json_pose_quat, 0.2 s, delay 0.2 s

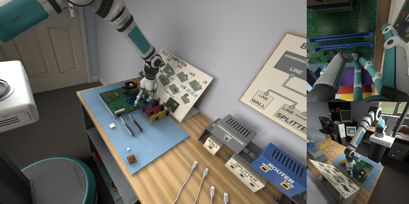R 673 -50 49, 0 0 -100, 50 -87 0, 5, tips 0 -10 145, 89 -29 145, 6 8 146, -7 9 146, -90 -29 145. Base. Camera 206 -556 581, 57 54 -62, 77 -62 17
{"arm": {"position": [0.673, -0.050, 0.049], "rotation": [0.000, -0.966, -0.259, -0.002], "gripper": 0.005, "thumb": [0.000, -0.010, 0.145], "index": [0.089, -0.029, 0.145], "middle": [0.006, 0.008, 0.146], "ring": [-0.007, 0.009, 0.146], "little": [-0.090, -0.029, 0.145]}, "base": [0.000, 0.000, 0.000]}

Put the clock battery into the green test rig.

{"arm": {"position": [0.674, -0.050, 0.042], "gripper": 0.000, "thumb": [0.000, 0.001, 0.138], "index": [0.090, -0.030, 0.145], "middle": [-0.001, -0.001, 0.139], "ring": [0.000, 0.000, 0.139], "little": [-0.089, -0.029, 0.145]}}
